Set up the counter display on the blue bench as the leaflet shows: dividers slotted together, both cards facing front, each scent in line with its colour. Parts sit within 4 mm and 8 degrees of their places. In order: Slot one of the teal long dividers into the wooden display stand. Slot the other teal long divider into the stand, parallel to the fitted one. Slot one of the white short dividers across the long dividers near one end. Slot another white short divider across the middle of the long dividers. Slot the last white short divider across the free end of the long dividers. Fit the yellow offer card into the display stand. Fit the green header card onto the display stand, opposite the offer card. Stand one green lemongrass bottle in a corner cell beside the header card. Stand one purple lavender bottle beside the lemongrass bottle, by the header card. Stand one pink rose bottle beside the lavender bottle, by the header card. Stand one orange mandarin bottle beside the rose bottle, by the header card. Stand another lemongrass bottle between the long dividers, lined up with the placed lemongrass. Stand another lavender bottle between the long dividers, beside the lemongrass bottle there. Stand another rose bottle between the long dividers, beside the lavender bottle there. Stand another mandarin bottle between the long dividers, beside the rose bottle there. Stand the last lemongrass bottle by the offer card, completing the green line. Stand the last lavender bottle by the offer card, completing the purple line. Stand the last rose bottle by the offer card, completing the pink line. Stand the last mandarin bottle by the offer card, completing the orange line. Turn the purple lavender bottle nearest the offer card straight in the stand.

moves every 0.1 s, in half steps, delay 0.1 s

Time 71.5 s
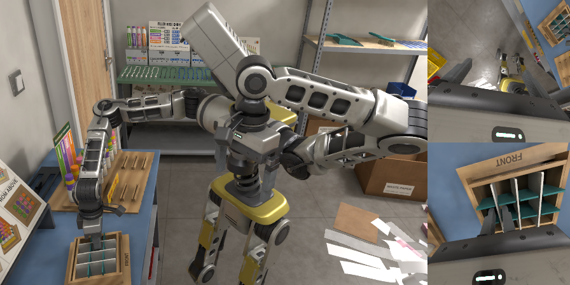C530 R421701430500600499526499403021e419619497 L521597378500600500432500574110e591561377

R498446522500502500500e493464530
R493458550500512498500 Le500498500
R490476578500522500500
R488488590500530500500
R490494592500536500500
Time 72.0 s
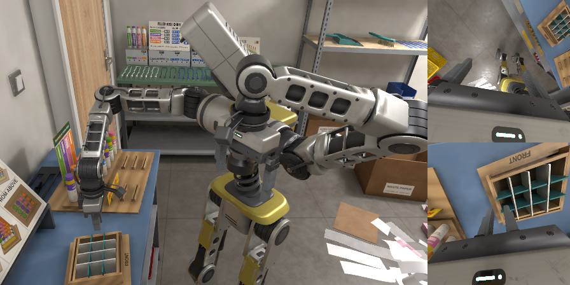C530 R419692445499600498512498401023e418612513 L521597378500600500432500574110e591561377

R490494588500538500500
R490494584500538500500
R490494580500538500500
R492496576500538500500
R491498572502538500500
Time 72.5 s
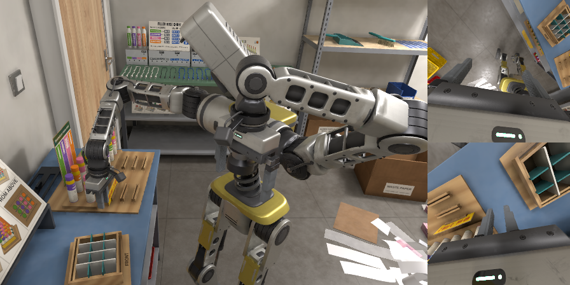C530 R417691467498600498477498403023e422612536 L521597378500600500432500574110e591561377

R491498568502538500500
R491496562500538500500
R493496560500538500500
R493498556500538500500
R493500552500538500500
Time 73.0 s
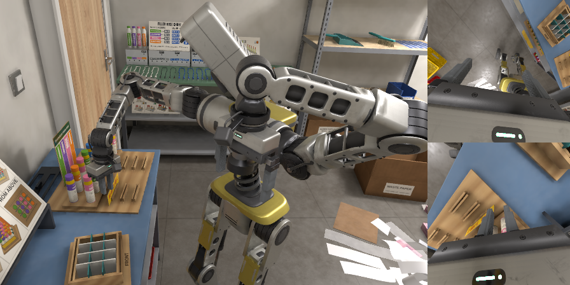C530 R415690484498600499444498417023e430612551 L521597378500600500432500574110e591561377

R493500550500538500500
R495500546500538500500
R495500542500538500500
R495502538500538500500
R495502536500538500500
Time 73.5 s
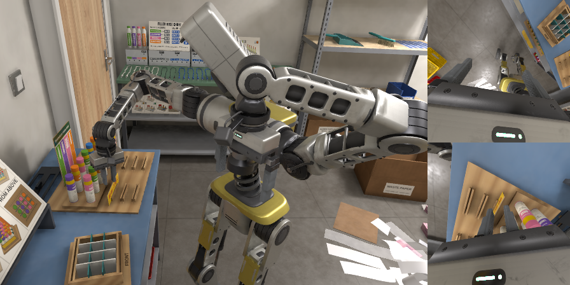C530 R413690496497600499419497441023e438613561 L521597378500600500432500574110e591561377

R497502532500538500500
R497504534500536500500
R495506538500532500500
R493512546500532500500
R493518548500536500500
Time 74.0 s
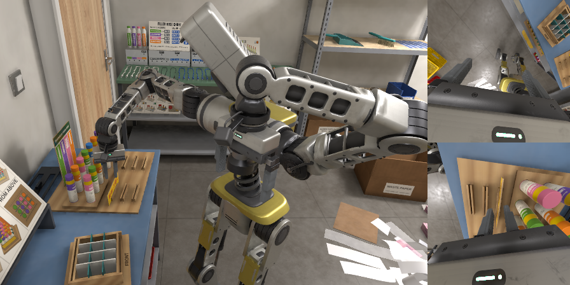C530 R412692506497600500405497470023e444613567 L521597378500600500432500574110e591561377

R495528544500538500500
R497534532500536500500e516504510
R498532520500526500500e506508504
R498522506500516502500
R500512502
